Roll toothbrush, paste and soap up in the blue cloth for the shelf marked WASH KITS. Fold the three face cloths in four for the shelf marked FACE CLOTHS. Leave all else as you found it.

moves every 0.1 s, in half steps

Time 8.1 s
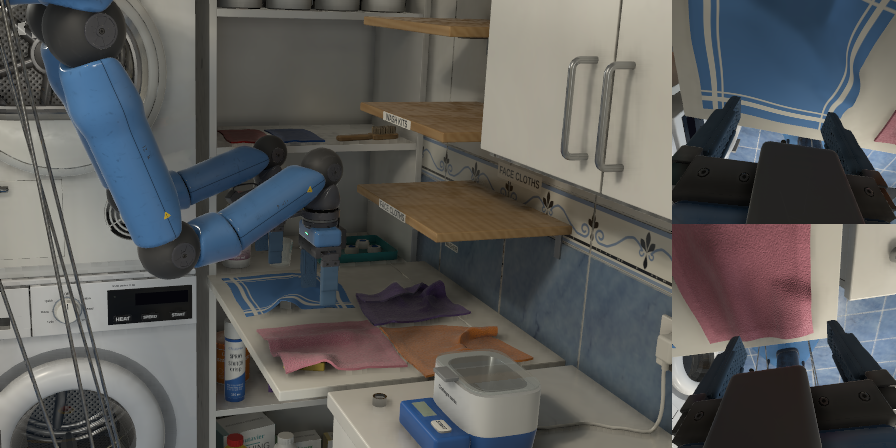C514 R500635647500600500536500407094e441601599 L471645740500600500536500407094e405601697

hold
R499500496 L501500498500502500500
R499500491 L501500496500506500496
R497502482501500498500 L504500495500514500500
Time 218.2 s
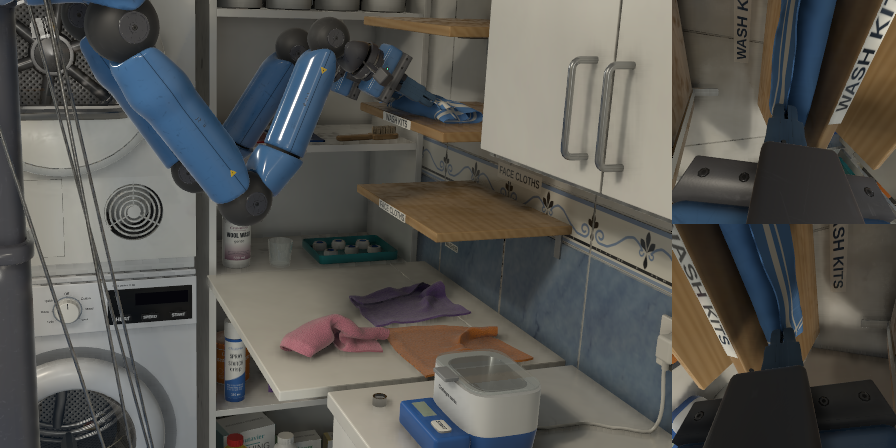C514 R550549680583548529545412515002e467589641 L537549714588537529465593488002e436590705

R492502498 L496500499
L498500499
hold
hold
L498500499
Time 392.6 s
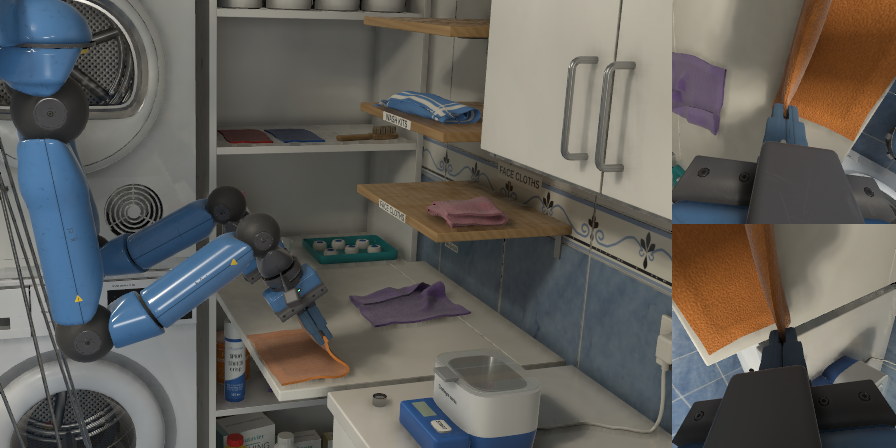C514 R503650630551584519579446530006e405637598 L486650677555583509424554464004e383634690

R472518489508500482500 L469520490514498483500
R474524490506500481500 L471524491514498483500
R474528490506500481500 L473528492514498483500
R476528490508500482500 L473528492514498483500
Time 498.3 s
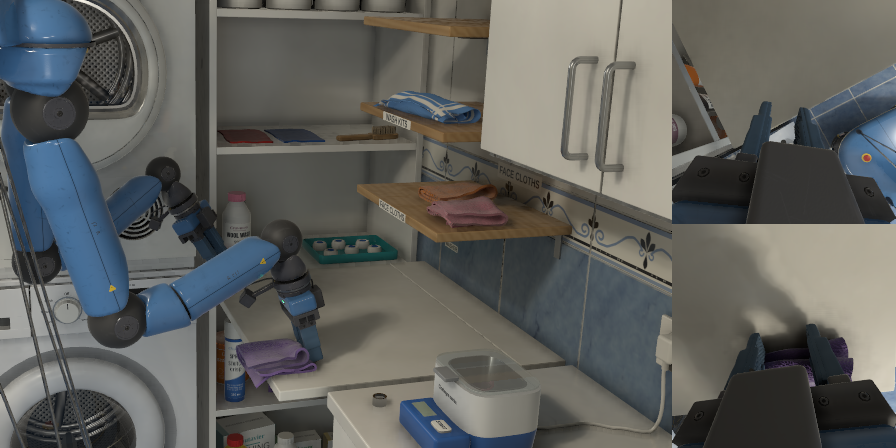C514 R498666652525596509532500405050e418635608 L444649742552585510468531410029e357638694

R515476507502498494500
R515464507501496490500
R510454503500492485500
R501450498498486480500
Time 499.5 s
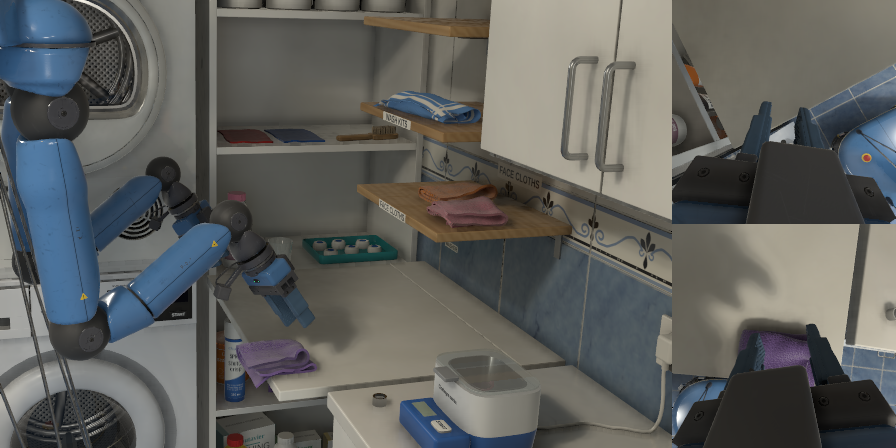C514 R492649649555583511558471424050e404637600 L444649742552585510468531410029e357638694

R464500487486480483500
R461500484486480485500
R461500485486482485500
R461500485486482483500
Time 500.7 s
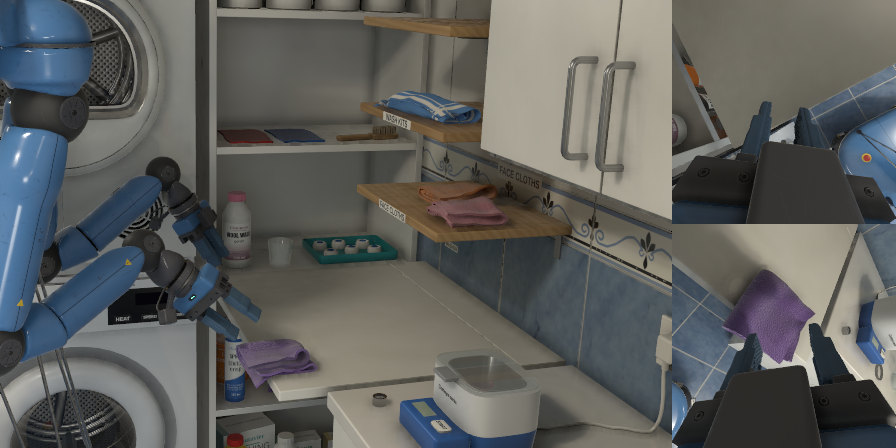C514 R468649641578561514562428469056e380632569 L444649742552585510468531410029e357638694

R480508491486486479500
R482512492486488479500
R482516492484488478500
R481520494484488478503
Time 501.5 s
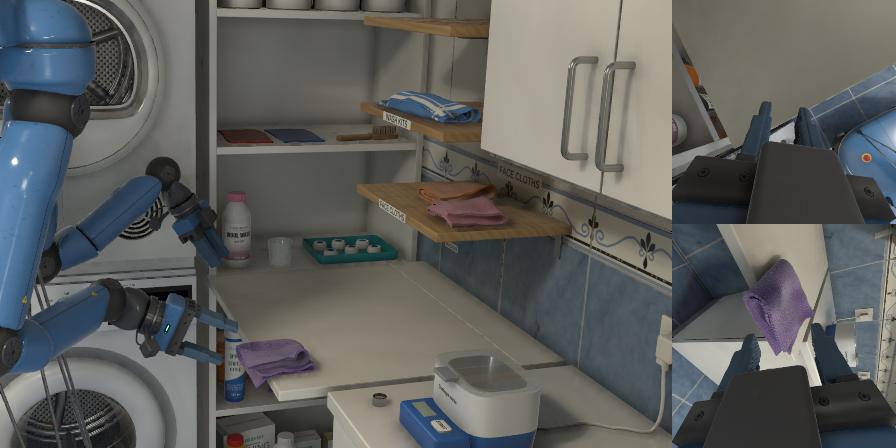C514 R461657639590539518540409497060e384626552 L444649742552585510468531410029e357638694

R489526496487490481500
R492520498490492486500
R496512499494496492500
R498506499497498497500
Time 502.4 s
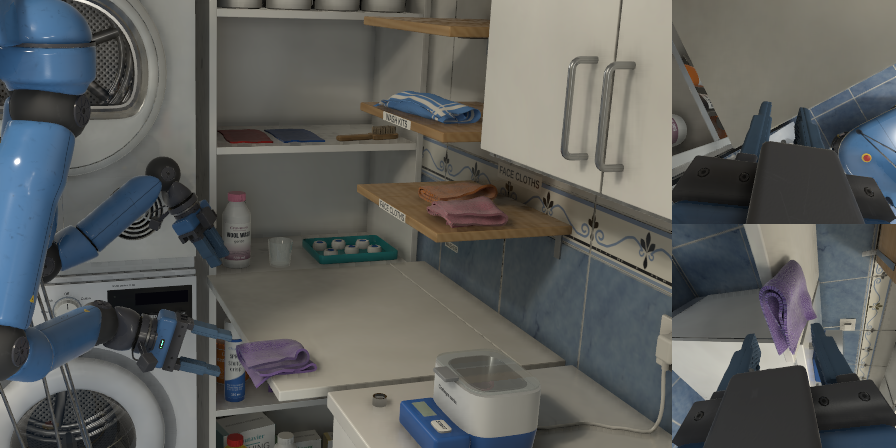C514 R459662638593530521529405507060e388625550 L444649742552585510468531410029e357638694

R506518506503496490500
R511522506505494485508
R513518506505494485500
R517512507504496489500
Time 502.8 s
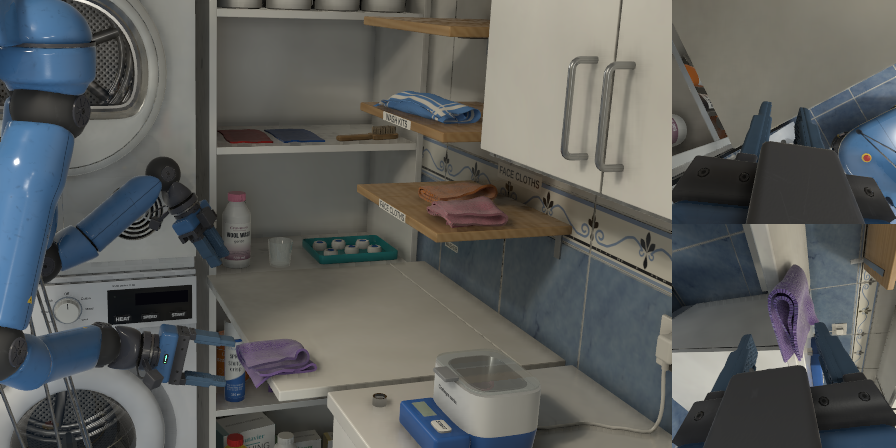C514 R461666639595520526519402505068e386626552 L444649742552585510468531410029e357638694

R520508509502496492500
R524506510501498496500
R529504509501500498500
R532502510501500498500
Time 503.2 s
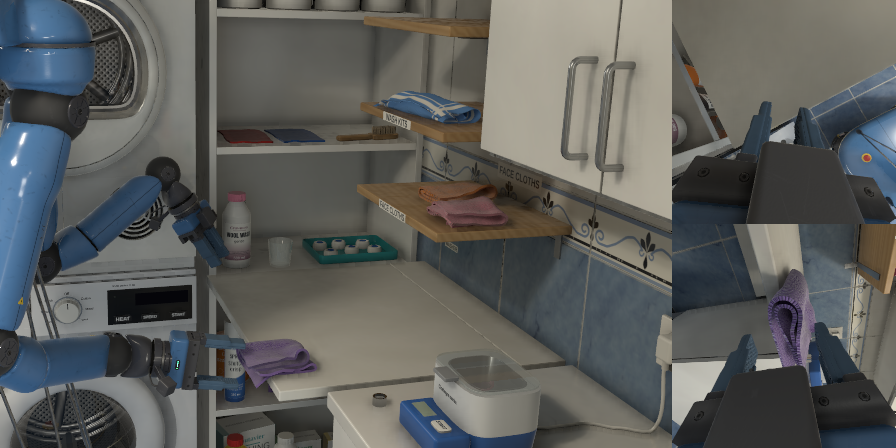C514 R467668641595516527515401504068e381628558 L444649742552585510468531410029e357638694

R532500510501500496500
R531500510
R525500508
R517500505
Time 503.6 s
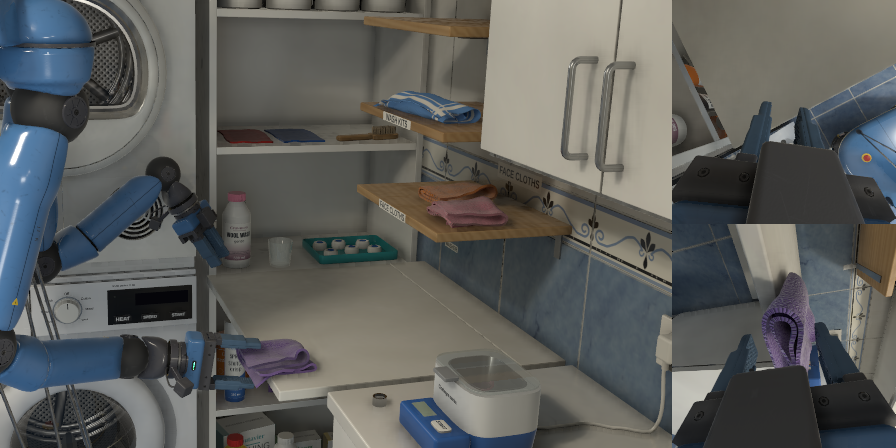C514 R473668643595514527514401503068e378630564 L444649742552585510468531410029e357638694

R508500502
hold
hold
R501498498500500500489
R498496499500500500478
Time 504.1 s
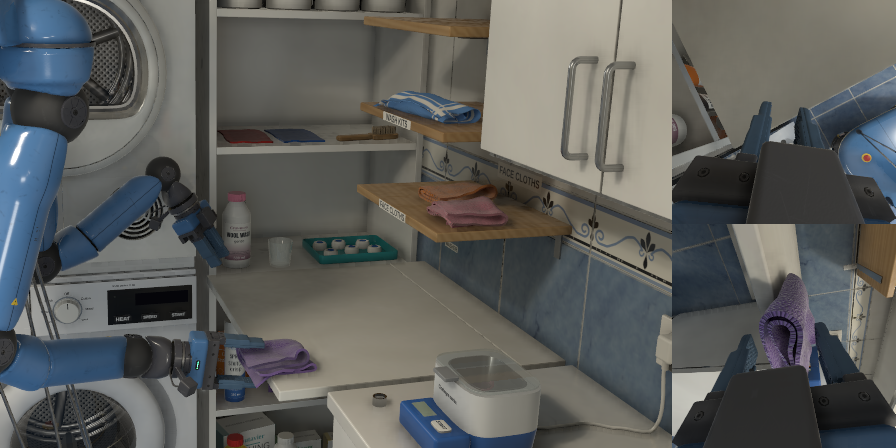C514 R475668643595514527514401503068e378630565 L444649742552585510468531410029e357638694

R498494499
R498494499500500500466
R498496499
R496496499500500500479
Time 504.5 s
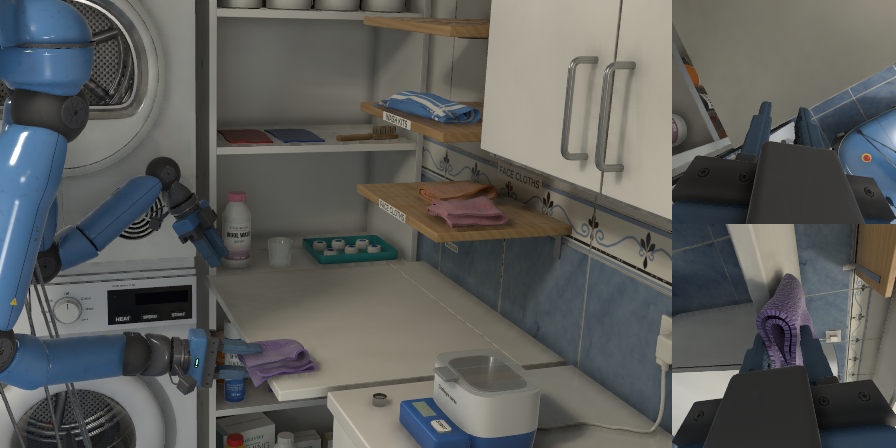C514 R474667643595514527514401503034e378630564 L444649742552585510468531410029e357638694

hold
R498496499500500500490
R498496499
R498496499500500500497
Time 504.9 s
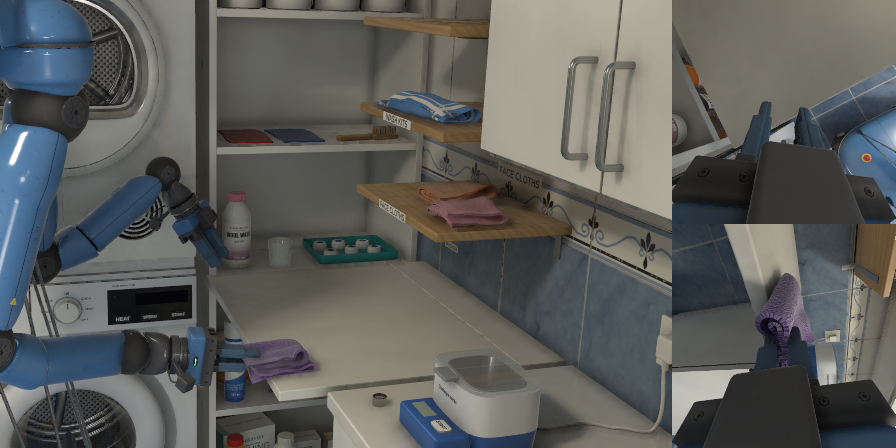C514 R474666643595514527514401503014e378630564 L444649742552585510468531410029e357638694

hold
hold
R500500500501500498494
R500500500501500498494
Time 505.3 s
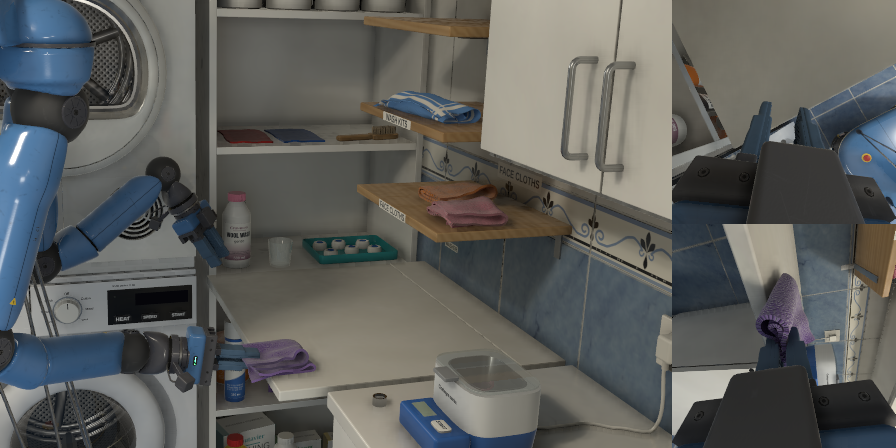C514 R473666643595514527514401503011e378630564 L444649742552585510468531410029e357638694

R500500500500500500495
R500500500500500500495
R498500499500500500495
hold
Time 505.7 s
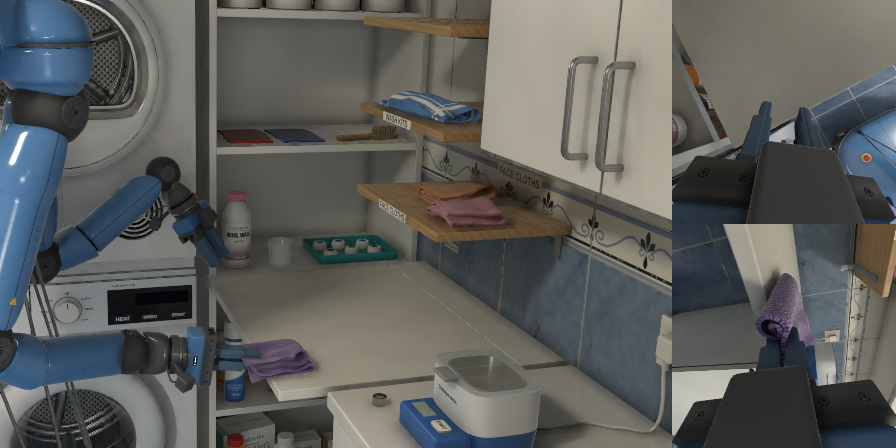C514 R473666643595514527514401504010e378630563 L444649742552585510468531410029e357638694

hold
hold
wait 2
R502490501501500498500
R502480501501500496500
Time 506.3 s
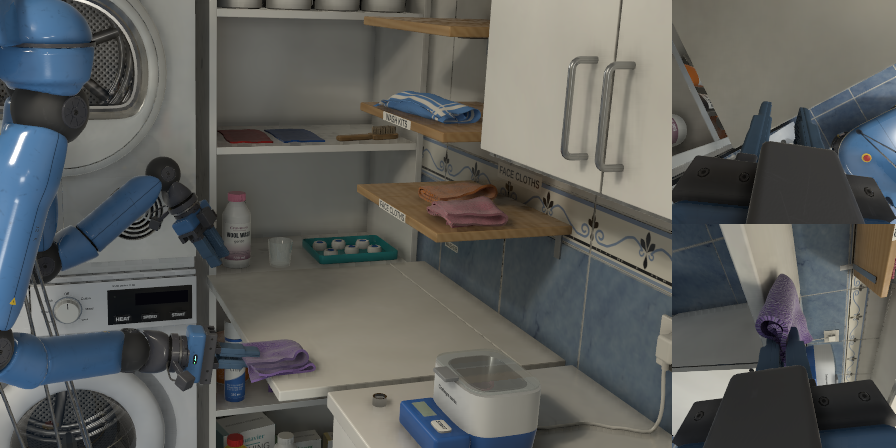C514 R474664643595514527513401503010e378630563 L444649742552585510468531410029e357638694

R501468503502500494500
R501456503502500492500
R505450506502500492500
R506448508502500492500
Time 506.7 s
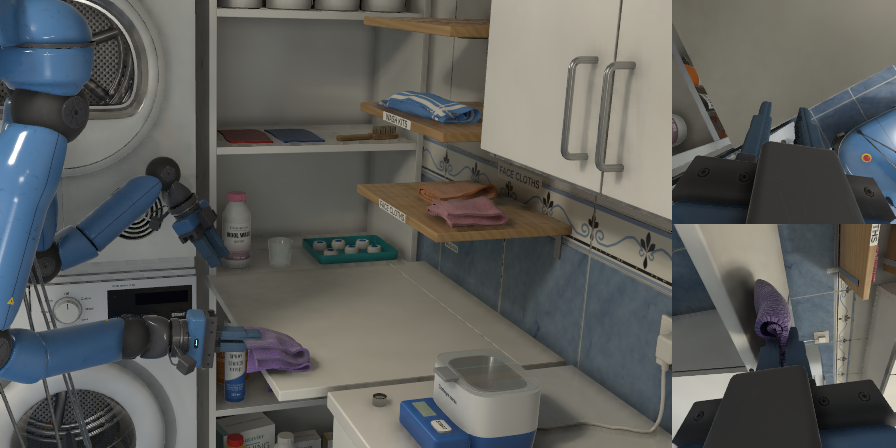C514 R474656644596510527510400502010e377629562 L444649742552585510468531410029e357638694

R506448514
R504450520502500494500
R507452525502500494500
R508454528502500494500
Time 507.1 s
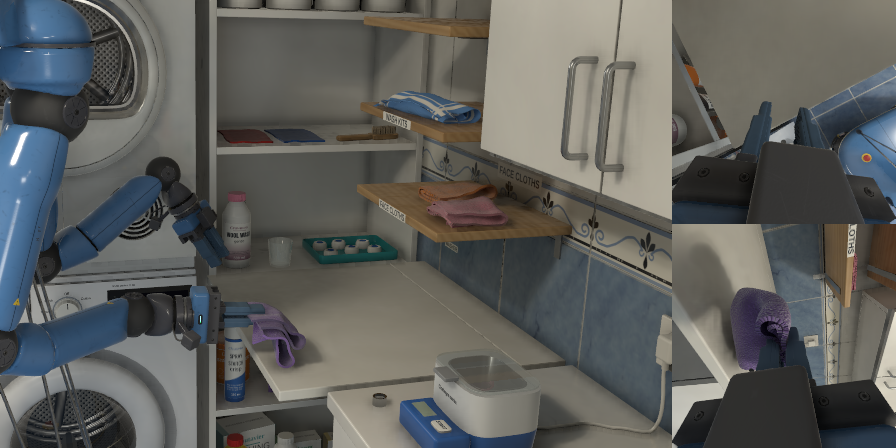C514 R476644649596506528506400501010e379630564 L444649742552585510468531410029e357638694

R507452532502500494500
R506454535502500494500
R507456538502500494500
R509456538502500494500
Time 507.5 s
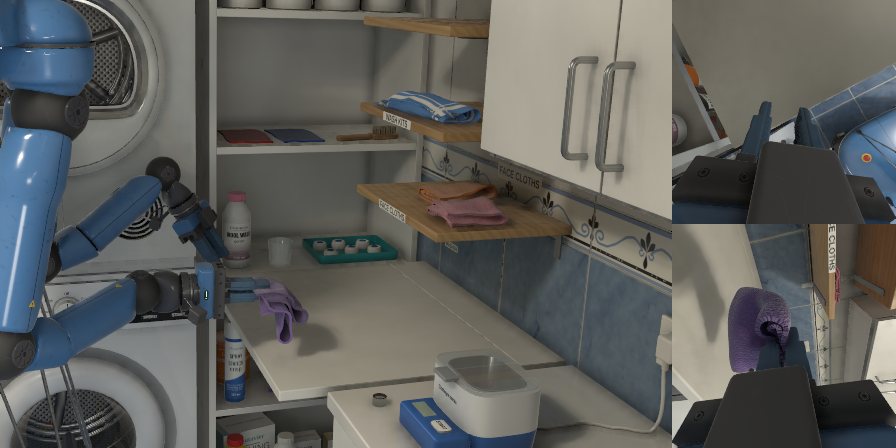C514 R477635656596503527503400501010e384633568 L444649742552585510468531410029e357638694

R509456538502500494500
R509458538502500494500
R509458537
R508458534501500496500
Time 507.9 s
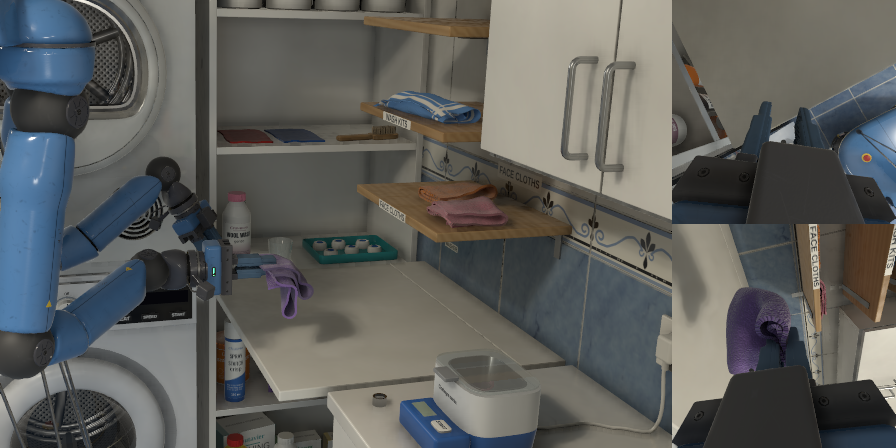C514 R480625665596500527500400500010e389635576 L444649742552585510468531410029e357638694

R508460534502500494500
R510460535
R510460535501500496500
R509460537502500494500
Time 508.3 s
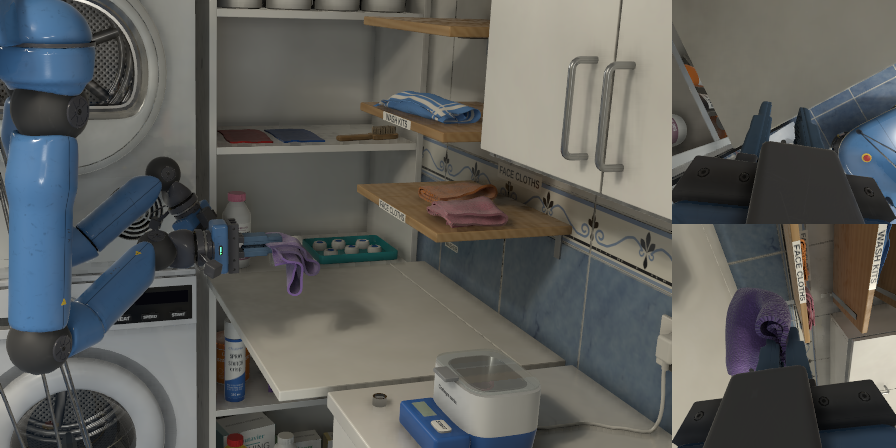C514 R482617672596498527498400499010e393637585 L444649742552585510468531410029e357638694

R511462537
R511460537501500496500
R511460537501500496500
R511462537501500496500
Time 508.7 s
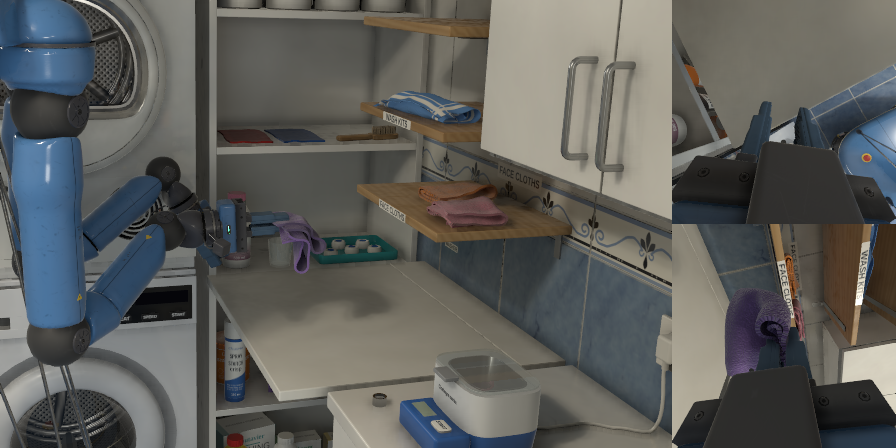C514 R485608681596495527496400499010e397638595 L444649742552585510468531410029e357638694

R511464537502498494500
R511464539
R513464540501500496500
R513464540501500496500
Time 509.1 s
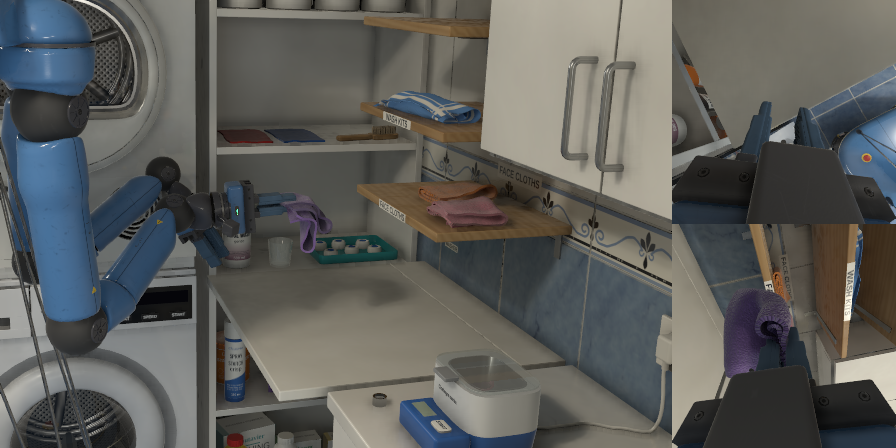C514 R487601689596493527493400498010e402637605 L444649742552585510468531410029e357638694

R513464540501500496500
R513464540501500496500
R513466540502500494500
R514468542
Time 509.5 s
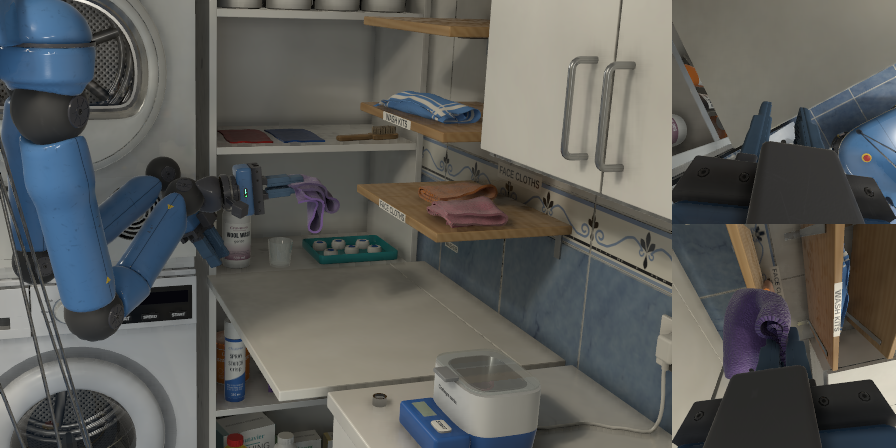C514 R490594697596491527491400497010e406635615 L444649742552585510468531410029e357638694

R514468542501500496500
R514468542501500496500
R513470540
R511472537501498496500
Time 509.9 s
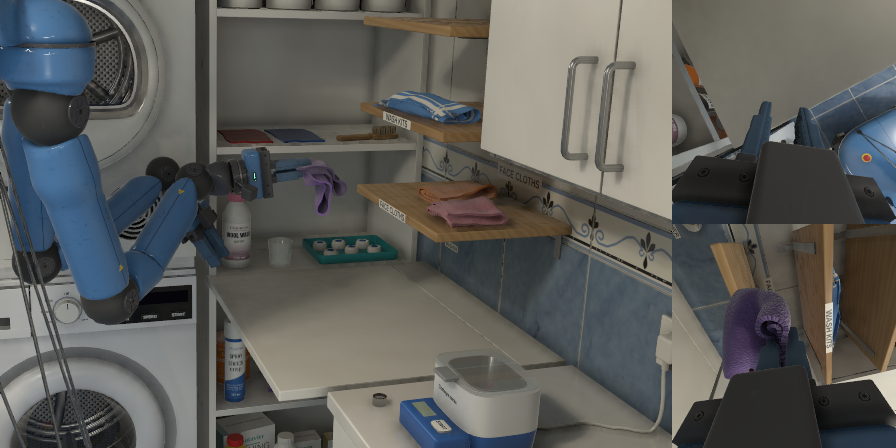C514 R494587706596489527490401497010e410632626 L444649742552585510468531410029e357638694

R508480528
R507488517501500496500
R504492508
hold
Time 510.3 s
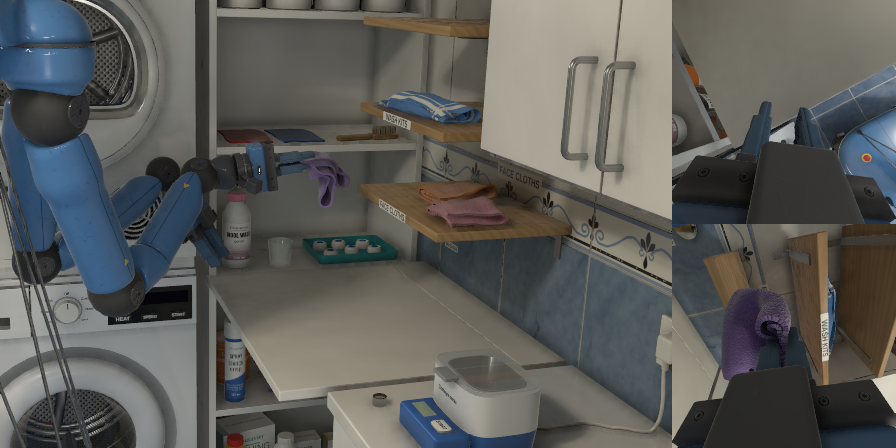C514 R495584711595488527488401496010e412630630 L444649742552585510468531410029e357638694

hold
hold
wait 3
R505496506
R513490512
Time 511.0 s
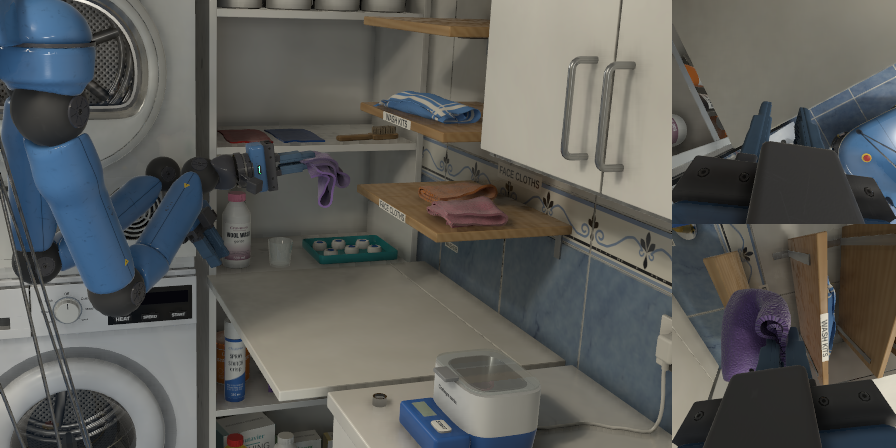C514 R496584711595488527488401496010e413629631 L444649742552585510468531410029e357638694

R525484520501500496500
R533482527502500494500
R541480530502500494500
R543482530502500494500
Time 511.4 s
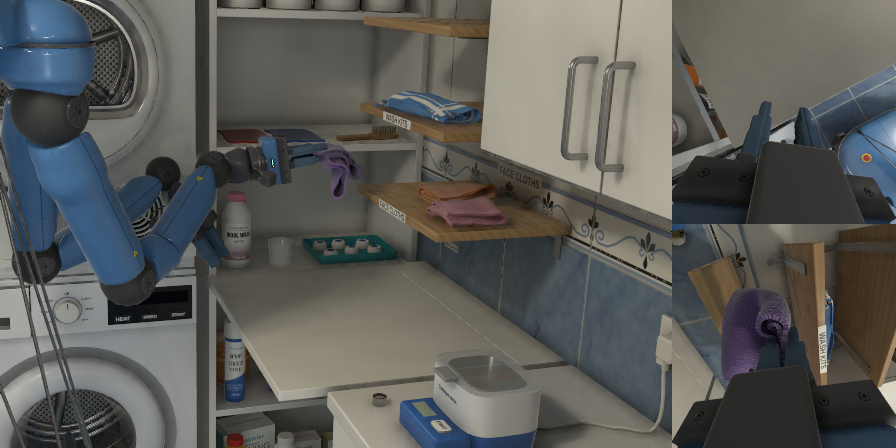C514 R503580717595485527486401496010e417626637 L444649742552585510468531410029e357638694

R545484529
R547488525499500496500
R550492522
R552494521
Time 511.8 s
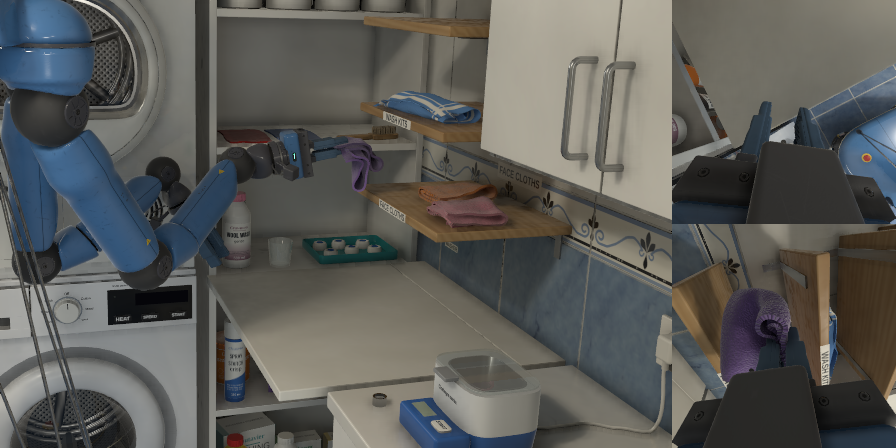C514 R512578722595483527483401496010e423620643 L444649742552585510468531410029e357638694

R552496521
R553496519
R553496519
R553496519501500498500
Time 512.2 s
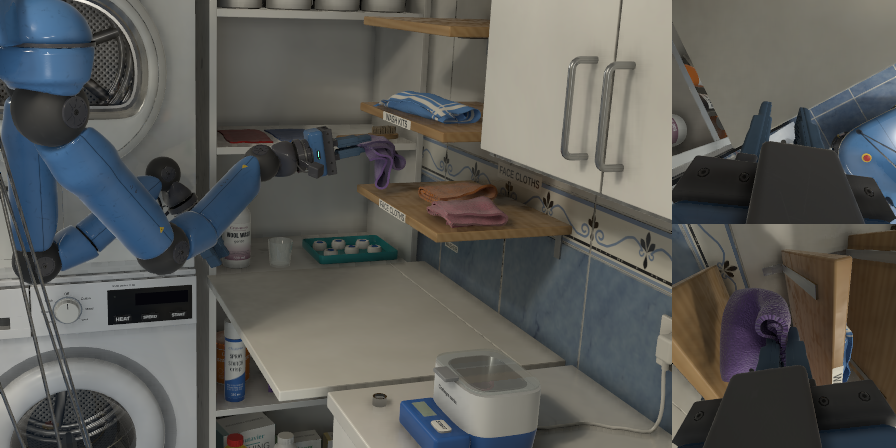C514 R524577726595483527483401496010e430614647 L444649742552585510468531410029e357638694

R552498521
R555498519
R553500519500498500500
R553502519
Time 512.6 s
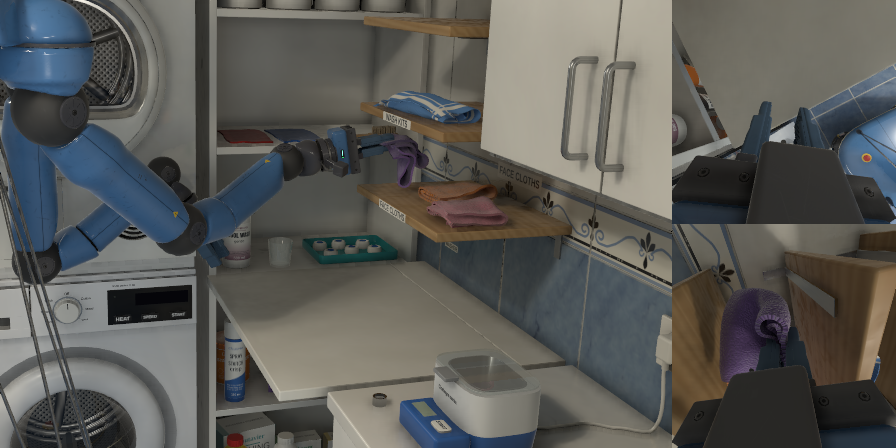C514 R538577731595483527483402495010e438606652 L444649742552585510468531410029e357638694

R553502519499500502500
R553502519
R549502518499500502500
R543504516
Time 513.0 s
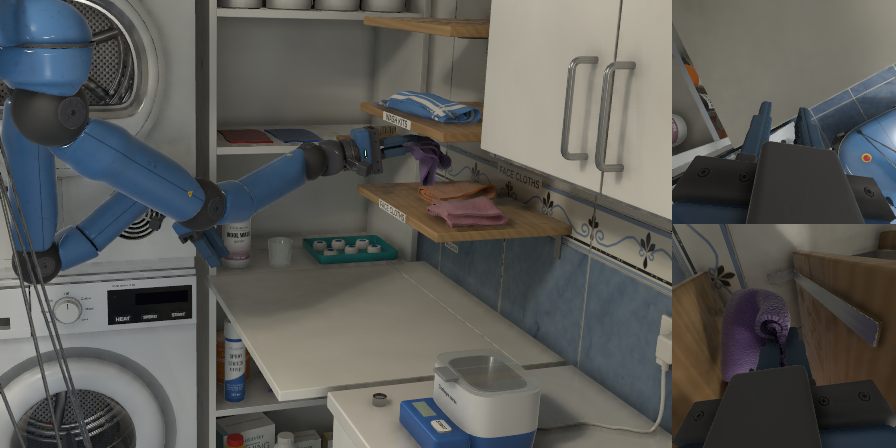C514 R548577734595484527485401496010e445595656 L444649742552585510468531410029e357638694

R534502511
R523502505499500502500
R510500503
hold
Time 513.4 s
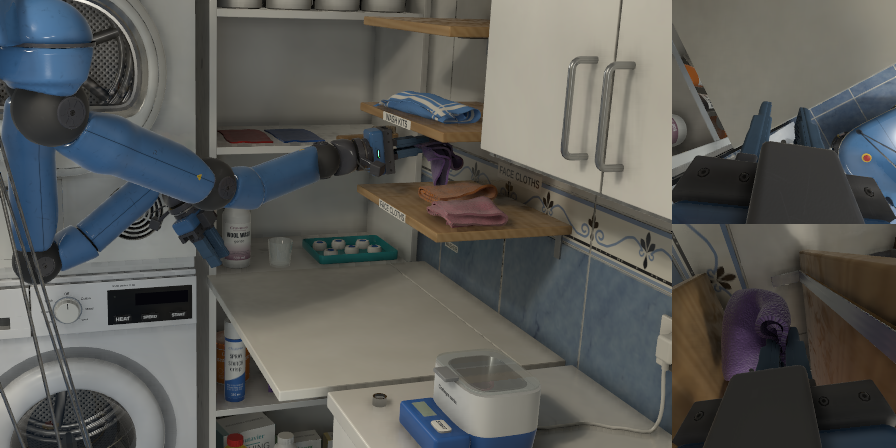C514 R555578736595486527486401496010e449587659 L444649742552585510468531410029e357638694

hold
hold
hold
hold
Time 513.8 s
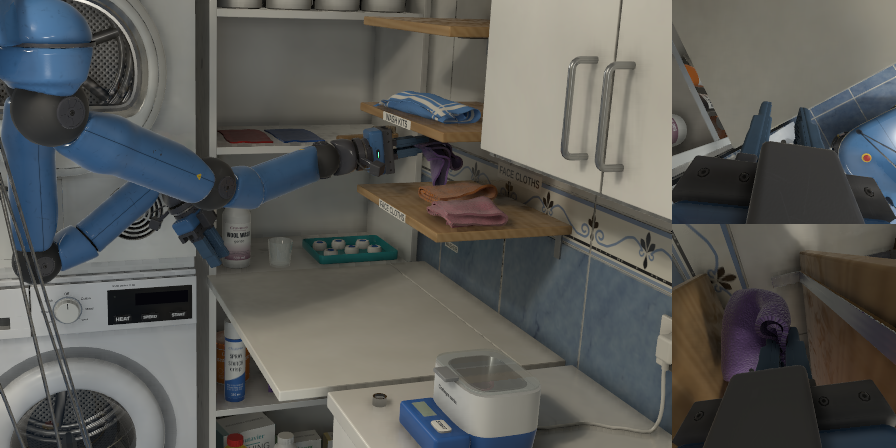C514 R555578737595486527487401496010e449587659 L444649742552585510468531410029e357638694

hold
hold
hold
R498502499500500500500
R498508499499500502500
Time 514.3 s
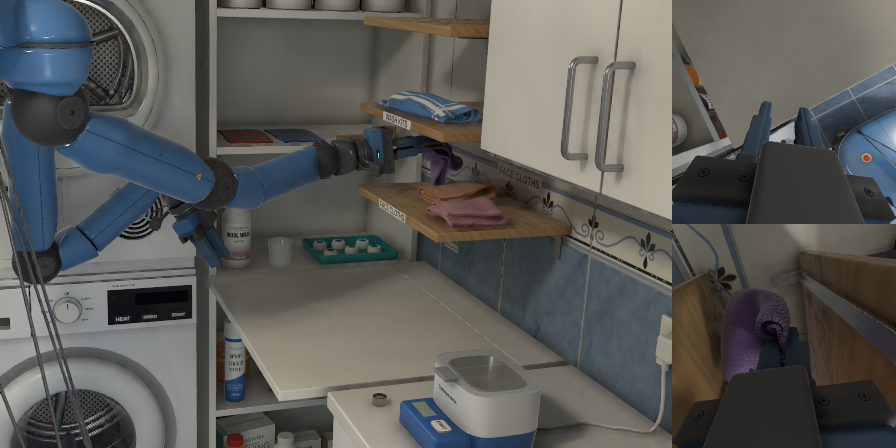C514 R555578737595486527487401496010e449587659 L444649742552585510468531410029e357638694

R494514498498500506500
R492518498497500510500
R490522497496500511500
R489522496496500511500
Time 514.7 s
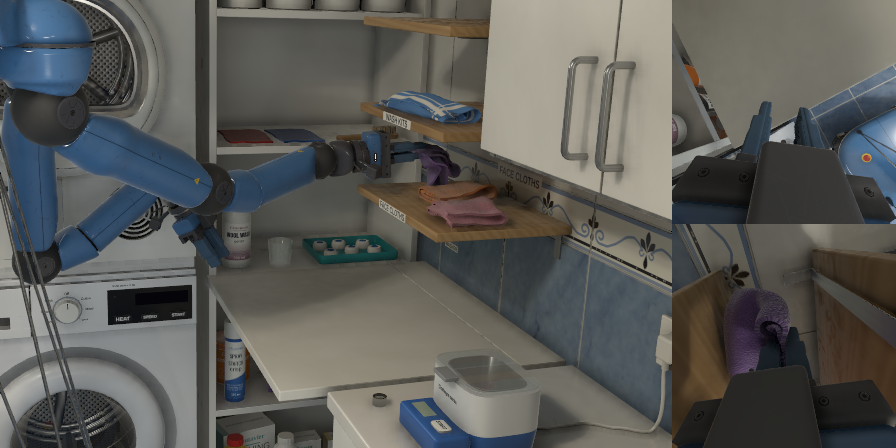C514 R554582736596492527492400498010e448590658 L444649742552585510468531410029e357638694

R489524496496500513500
R487522496495500517500
R485522495495500517500
R483522495495500517500
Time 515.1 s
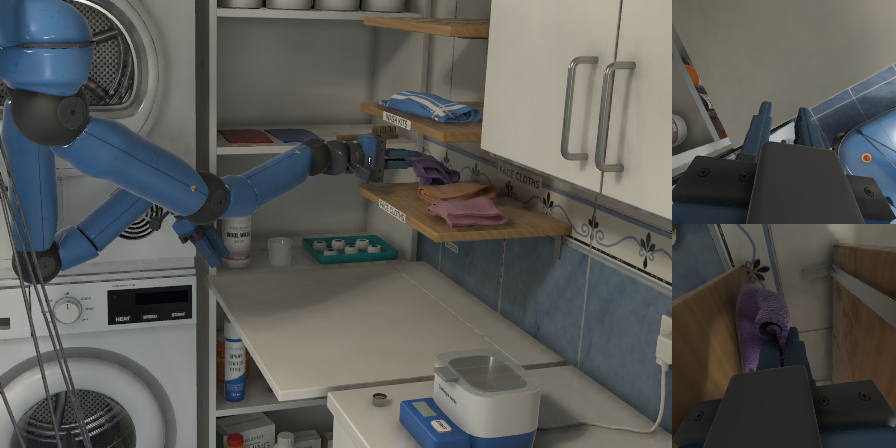C514 R551588735596505527505400501010e445594657 L444649742552585510468531410029e357638694

R483520495495500517500
R483520495495500517500
R483522495495500517500
R483520495495500517500
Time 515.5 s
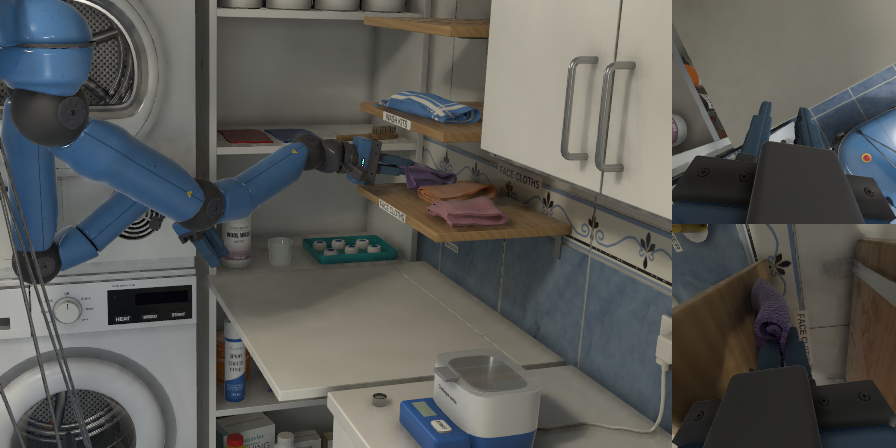C514 R547591734595516527515401504010e444597656 L444649742552585510468531410029e357638694

R483518495495500515500
R481518494495500515500
R481516494495500515500
R483514495496500513500
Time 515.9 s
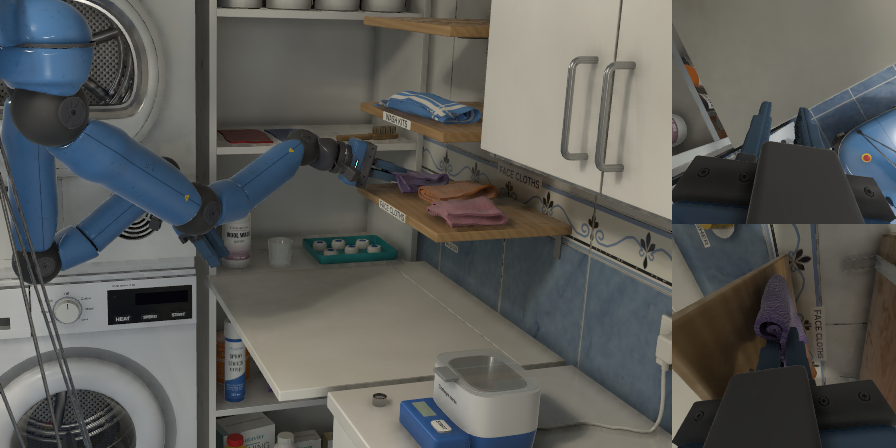C514 R543596733592529526527404508010e442599655 L444649742552585510468531410029e357638694

R487510496496500511500
R490508497497500510500
hold
hold
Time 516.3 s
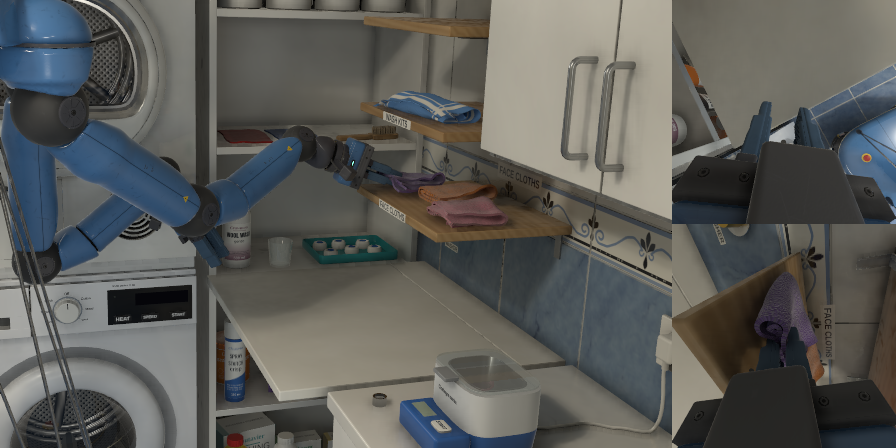C514 R540598732590534526533406510010e442599655 L444649742552585510468531410029e357638694

hold
R500498500500500500518
R502496501
R502496501
R503494499
hold
